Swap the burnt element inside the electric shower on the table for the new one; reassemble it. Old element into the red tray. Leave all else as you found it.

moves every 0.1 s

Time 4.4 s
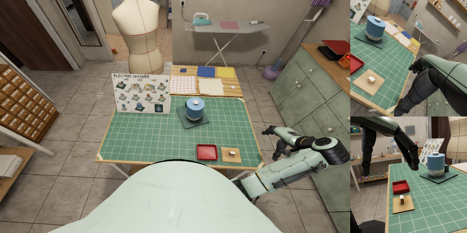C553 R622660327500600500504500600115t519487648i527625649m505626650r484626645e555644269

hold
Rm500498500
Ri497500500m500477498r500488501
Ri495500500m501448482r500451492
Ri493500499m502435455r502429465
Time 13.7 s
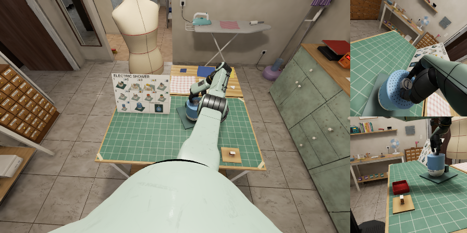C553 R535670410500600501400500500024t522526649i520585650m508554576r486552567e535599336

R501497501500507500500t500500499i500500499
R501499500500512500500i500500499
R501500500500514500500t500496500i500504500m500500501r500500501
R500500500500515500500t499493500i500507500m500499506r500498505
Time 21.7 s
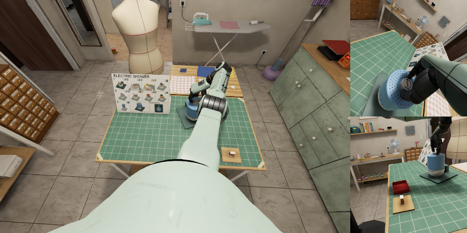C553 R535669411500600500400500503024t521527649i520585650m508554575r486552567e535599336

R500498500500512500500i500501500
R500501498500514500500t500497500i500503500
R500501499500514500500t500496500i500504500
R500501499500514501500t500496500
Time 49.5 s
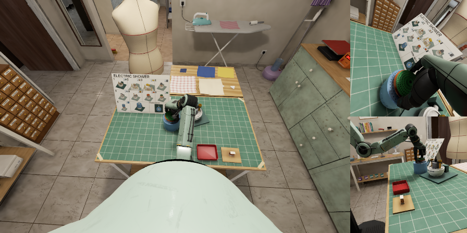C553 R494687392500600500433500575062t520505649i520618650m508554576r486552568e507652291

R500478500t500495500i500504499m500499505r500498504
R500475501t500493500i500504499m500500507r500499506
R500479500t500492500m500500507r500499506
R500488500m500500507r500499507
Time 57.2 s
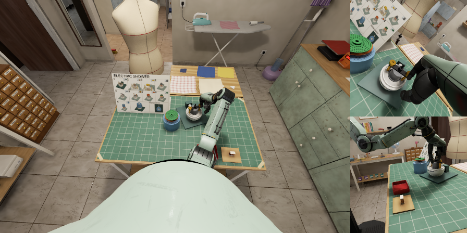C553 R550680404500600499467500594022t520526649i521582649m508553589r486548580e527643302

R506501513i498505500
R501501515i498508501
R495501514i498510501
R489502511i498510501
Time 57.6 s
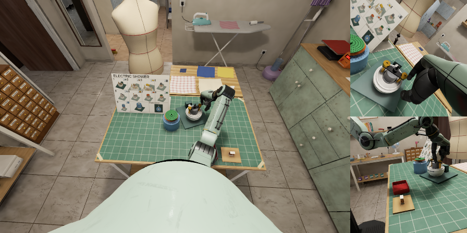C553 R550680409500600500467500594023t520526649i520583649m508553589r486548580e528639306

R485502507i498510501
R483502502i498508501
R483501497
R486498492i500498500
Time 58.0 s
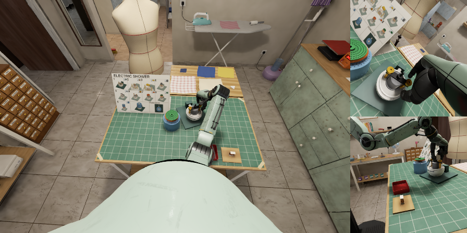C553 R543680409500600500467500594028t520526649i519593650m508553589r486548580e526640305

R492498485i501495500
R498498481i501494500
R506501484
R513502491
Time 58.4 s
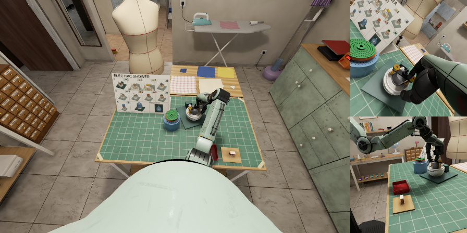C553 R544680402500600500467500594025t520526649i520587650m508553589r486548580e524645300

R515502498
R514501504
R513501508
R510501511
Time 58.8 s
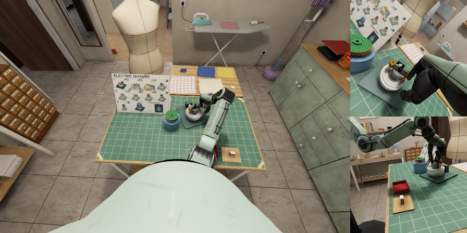C553 R549680404499600499467500594022t520526649i521581650m508553589r486548580e527643302

R506501513i498505500
R501501515i498508500
R495501515i498510501
R489501512i498510501
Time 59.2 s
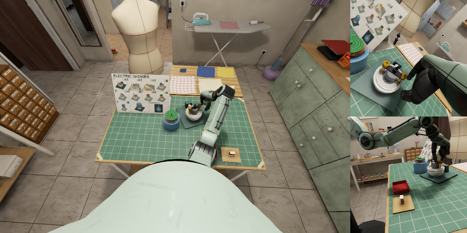C553 R550680409500600500467500594023t520526649i520583649m508553589r486548580e528639306

R485502506i498510501
R484502501i499507501
R483501497i499503500
R485498493i499500500
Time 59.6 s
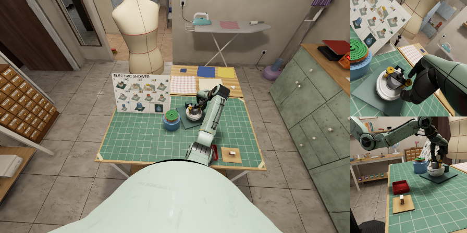C553 R543680409500600500467500594028t520526649i519593650m508553589r486548580e526640305

R492498486i501496500
R499499481i501495500
R506501484i501495500
R512501490
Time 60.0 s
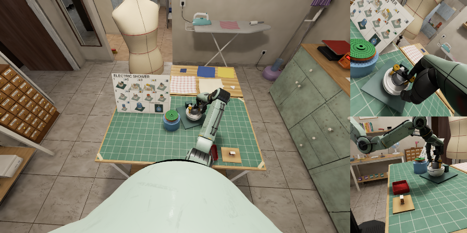C553 R544680402500600500467500594025t520526649i520588650m508553589r486548580e524645300

R515502498
R515502504
R512501508
R509500510i499503500
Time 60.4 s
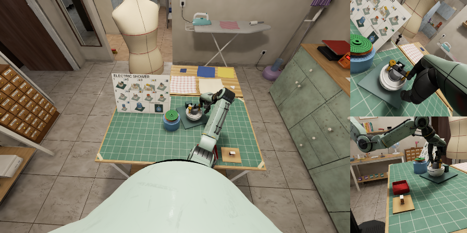C553 R549680404499600499467500594022t520526649i521581649m508553589r486548580e527643302

R505500513i498505500
R501501515i498507501
R495501515i498510501
R489502512i498511501
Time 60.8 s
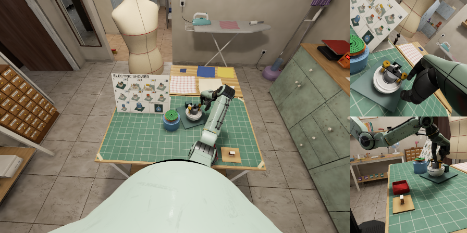C553 R550680409500600500467500594023t520526649i520583649m508553589r486548580e528639306

R485502507i498511501
R484502501
R484500496
R486498492i500497500
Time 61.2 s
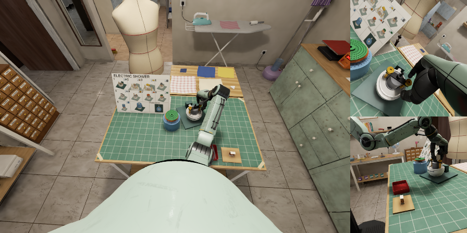C553 R544680409500600500467500594027t520526649i519592650m508553589r486548580e526640305

R492498486i501495500
R498499482i501495500
R506501484
R512502490i500498500
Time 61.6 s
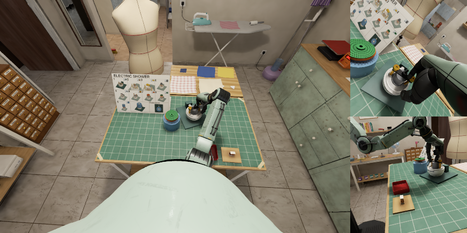C553 R544680402500600500467500594025t520526649i520588650m508553589r486548580e524644300

R515502498
R515501504
R514501508
R510501511i499503500
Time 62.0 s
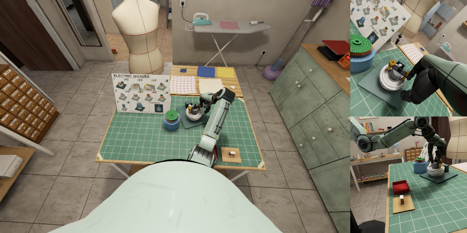C553 R550680404499600500467500594022t520526649i521581650m508553589r486548580e527643302

R505501513
R500501515i498508501
R494501514i498510501
R489501512i498511501
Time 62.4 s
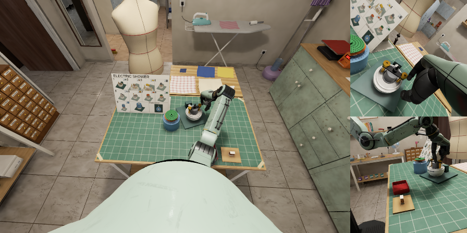C553 R550680409500600500467500595022t520526649i520582649m508553589r486548580e528639306

R485502507i498512501
R484503502i498509501
R490502500
Ri500499500
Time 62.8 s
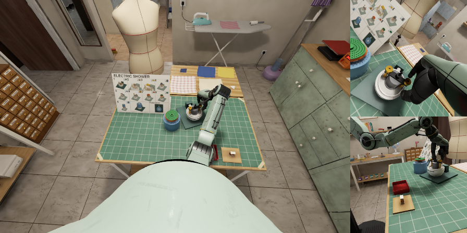C553 R546680410500600500467500594028t520526649i518593650m508553589r486548580e527640306

Ri501495500
Ri501494499
R499499500i501495500
R493499497i501495499
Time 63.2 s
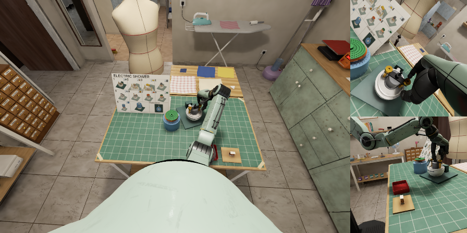C553 R545680410500600500467500594026t520526649i519589650m508553589r486548580e526640306

R488498491i501495500
R492498484i500496500
R499498481
R506501484500500500500i499500500
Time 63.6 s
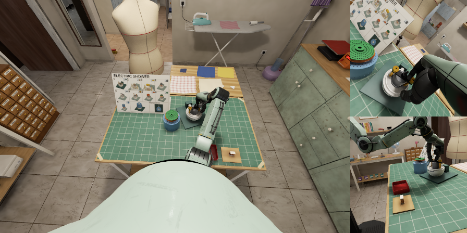C553 R543679403500600500467500594024t520526649i520585650m508553589r486548580e524644301

R512502491i500501500
R515502498
R514501504i500501500
R512500507
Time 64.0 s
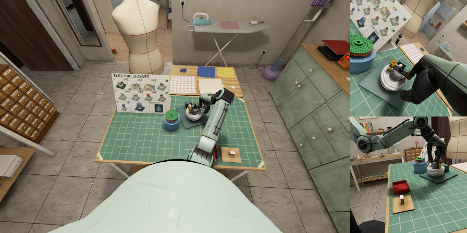C553 R549680403500600500467500594023t520526649i520584650m508553589r486548580e527644301

R509501510i499503500
R505501513i499505500
R501501515i498507501
R495501514i498509501
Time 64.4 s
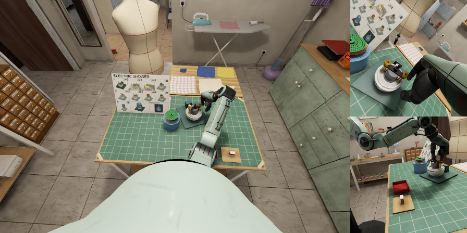C553 R551680408500600500467500594022t520526649i520582649m508553589r486548580e528640305

R489501511i498509501
R485501507i498509501
R483502502i499507501
R483501497
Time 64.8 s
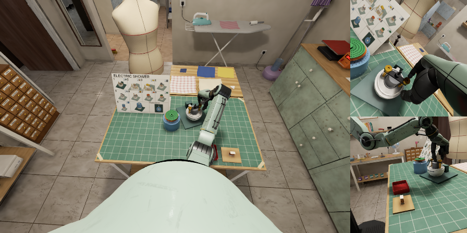C553 R545680410500600500467500594027t520526649i519592650m508553589r486548580e527640306

R486498492
R492498485i500497500
R498499481i501495500
R506501484
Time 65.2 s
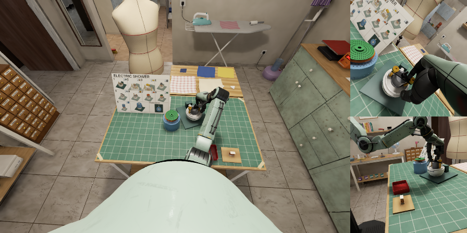C553 R543679403500600500467500594026t520526649i519589651m508553589r486548580e524644301

R512502491
R515502498
R515501504
R514501508i499501499
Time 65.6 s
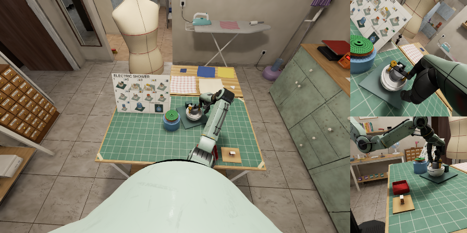C553 R549680403500600500467500594023t520526649i521583650m508553589r486548580e527644301

R510501510
R505501513i498505500
R500501515i498507501
R494501514i498509502
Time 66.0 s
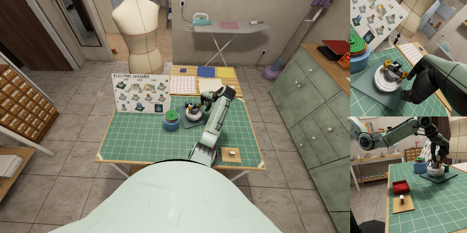C553 R551680408500600500467500594022t520526649i520582649m508553589r486548580e528640305

R489501511i498509501
R485502507i498509501
R485502503i499507501
R490502500i499504501
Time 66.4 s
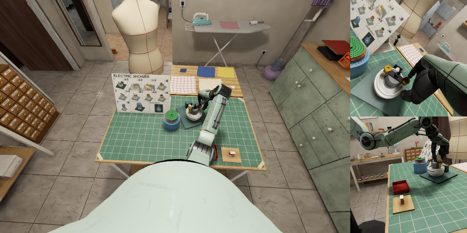C553 R546680410500600500467500594027t520526649i519592650m508553589r486548580e527640306

Ri500499500
Ri501495499
hold
R499500500i501495500
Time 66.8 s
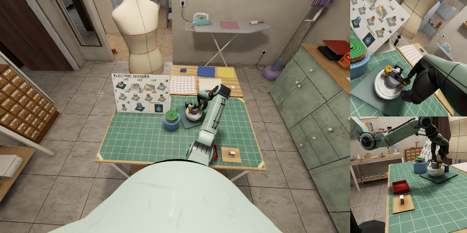C553 R545680410500600500467500594026t520526649i519590650m508553589r486548580e526640306

R493499496
R488497492i501495500
R491498485
R498499481i500496499
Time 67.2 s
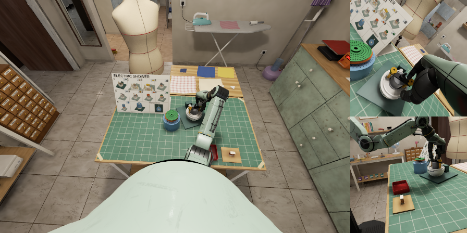C553 R542679405500600500467500594024t520526649i520585650m508553589r486548580e524643303

R506501484i499500500
R513502491i499501500
R515502498
R513501503i500501500
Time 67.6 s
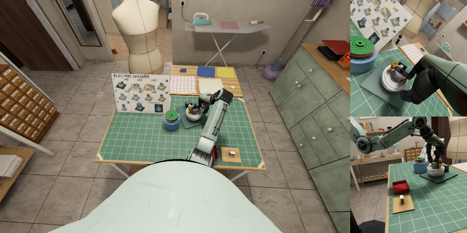C553 R547680402500600500467500594024t520526649i520585650m508553589r486548580e526644300

R512500507
R509500510i500503500
R505500513
R501501515i499507501
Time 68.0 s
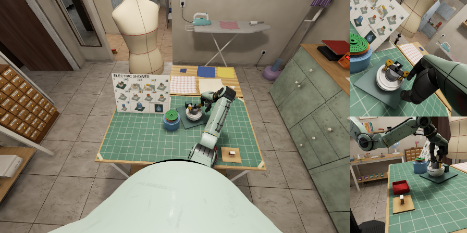C553 R551679406500600500467500594022t520526649i521581649m508553589r486548580e528641304

R495501514i498509501
R489502511i498510501
R485502507i499509501
R484502502i499507501
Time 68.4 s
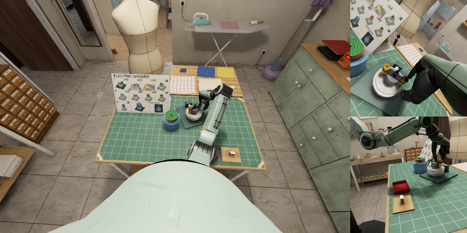C553 R547679410500600500467500594027t520526649i519591650m508553589r486548580e528639306

R484501497
R485498492
R491498485i500497500
R498499481i501495500
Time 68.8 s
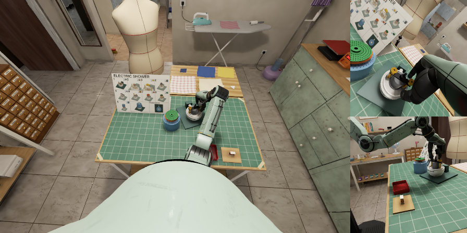C553 R542679405500600500467500594027t520526649i519591650m508553589r486548580e524643303

R506501484
R513502491
R515502498
R515501503
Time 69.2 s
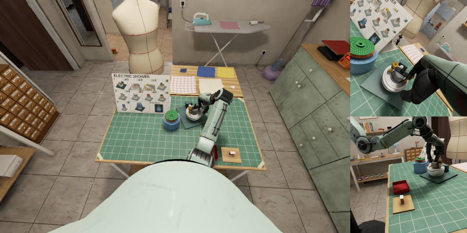C553 R547679402500600500467500594024t520526649i520585650m508553589r486548580e526644300

R513501508i499501500
R510501511
R506501513i498505500
R501501515
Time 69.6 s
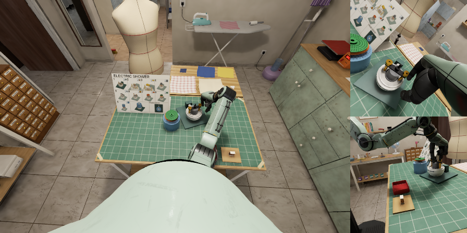C553 R551679406500600500467500594022t520526649i520581649m508553589r486548580e528641304

R494501514i498509501
R489501511i498509501
R485501507
R484502503i498507501
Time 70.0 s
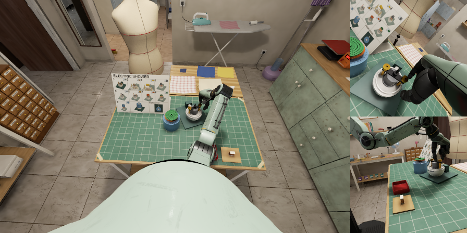C553 R547679410500600500467500595026t520526649i519591650m508553589r486548580e528639306

R488503505
R494502509i499500500
R498503509i501496499
R499504506500503500500i501495499
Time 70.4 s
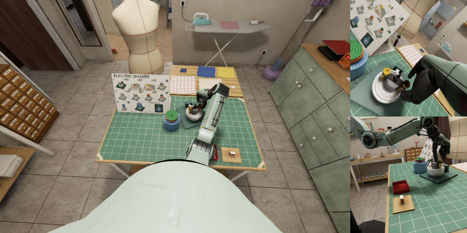C553 R545681413500600499468501595026t520526649i519590650m508553589r486548580e526638308

R499503502500515500500
R498501500500527500500
R498500500501532499500i500499500
R500500500501533499500
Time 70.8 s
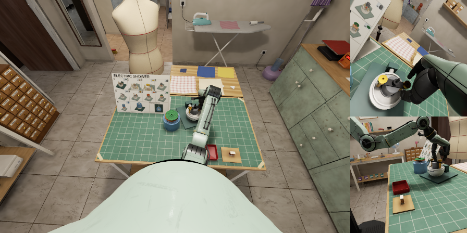C553 R544681413500600500507500600025t520526649i520587650m508553589r486548580e521642305

R500500500500533499500
R500499501500533499500
R500500500500529499500
R499500500500516499500
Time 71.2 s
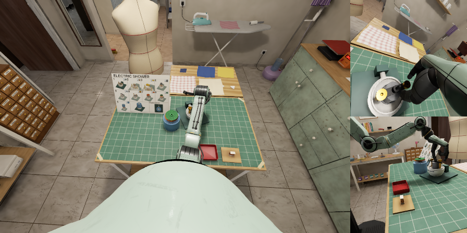C553 R544681413499600500550500587025t520526649i520587650m508553589r486548580e515644303

R499499500500505499500
hold
hold
R500501500500499500500t500502500i500499500
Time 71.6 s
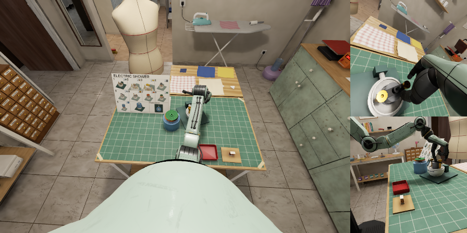C553 R544681414500600500551500586025t520526649i520587650m508553589r486548580e514644304

Rt500505500i500496500
R500501500500499500500
Rt499504500i500496500
R500500500500499500500t499504500i500496500
